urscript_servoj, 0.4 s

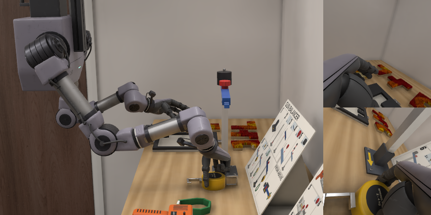R joints 28 3 81 34 -88 -54, 583 -203 28, 0 0 -100, 53 85 0, 75, tips 15 5 125, 25 97 127, 5 91 125, -11 40 64, -27 37 58. L joints -17 8 135 149 57 -86, 464 260 135, 81 -13 -58, -31 -93 -22, 96, tips 15 12 123, 26 -105 124, 5 -106 125, -16 -106 122, -40 -102 103. Torso joints 448. Base. Camera 534 -1784 650, -7 97 -23, 100 7 -3
servoj([0.4917, 0.0524, 1.4086, 0.5891, -1.5320, -0.9457]) # right
rq_move(57) # right
set_thumb([0.015, 0.005, 0.125]) # right
set_index([0.025, 0.097, 0.127]) # right
set_middle([0.005, 0.091, 0.125]) # right
set_ring([-0.011, 0.040, 0.064]) # right
set_little([-0.027, 0.037, 0.058]) # right
servoj([-0.3027, 0.1478, 2.3509, 2.5978, 1.0000, -1.5005]) # left
rq_move(0) # left
set_thumb([0.015, 0.012, 0.123]) # left
set_index([0.026, -0.105, 0.124]) # left
set_middle([0.005, -0.106, 0.125]) # left
set_ring([-0.016, -0.106, 0.122]) # left
set_little([-0.040, -0.102, 0.103]) # left
set_torso([0.448])
set_base([0.000, 0.000, 0.0000])

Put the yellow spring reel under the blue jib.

servoj([0.4882, 0.0787, 1.5384, 0.6126, -1.5990, -0.8781]) # right
rq_move(102) # right
set_thumb([0.018, 0.048, 0.117]) # right
set_index([0.024, 0.080, 0.130]) # right
set_middle([0.005, 0.065, 0.120]) # right
set_ring([-0.011, 0.040, 0.061]) # right
set_little([-0.027, 0.037, 0.055]) # right
servoj([-0.3033, 0.1441, 2.3505, 2.5965, 0.9981, -1.5024]) # left
set_base([0.000, 0.000, 0.0001])
